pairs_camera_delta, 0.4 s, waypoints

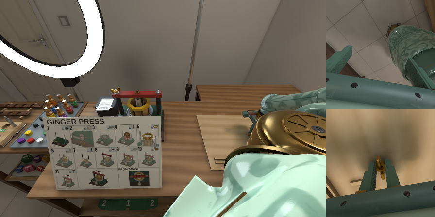R 477 138 712, 0 75 66, -1 -66 75, 19. L -310 646 237, 1 75 66, 70 -47 53, 110. Base. Head -45 41. Camera 1423, 0 -75 -66

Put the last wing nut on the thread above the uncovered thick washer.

R: position x=-119 y=-74 z=-26 rotation rx=+0.2 ry=-12.7 rz=-10.9 grip=-19 | L: position x=+0 y=+0 z=+0 | base forward=+0 left=+0 turn_left=+0.0
